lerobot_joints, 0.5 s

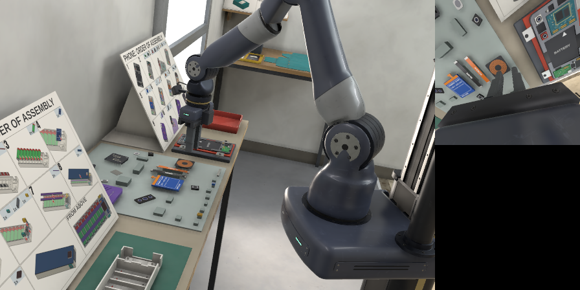R joints 43 37 95 0 48 -7, 370 -290 54, 0 0 -100, -59 -81 0, 21. Torso joints 525. Base. Camera 589 927 584, -21 -90 -39, -98 17 14
{"j1.pos": 43.2, "j2.pos": 36.9, "j3.pos": 95.1, "j4.pos": 0.4, "j5.pos": 47.9, "j6.pos": -7.3, "grip.pos": 19, "t1.pos": 524.9, "forward.pos": 0.0, "left.pos": 0.0, "turn_left.pos": 0.0}

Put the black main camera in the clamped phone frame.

{"j1.pos": 38.2, "j2.pos": 36.8, "j3.pos": 95.6, "j4.pos": 0.1, "j5.pos": 47.6, "j6.pos": -40.1, "grip.pos": 19, "t1.pos": 524.9, "forward.pos": 0.0, "left.pos": 0.0, "turn_left.pos": 0.0}
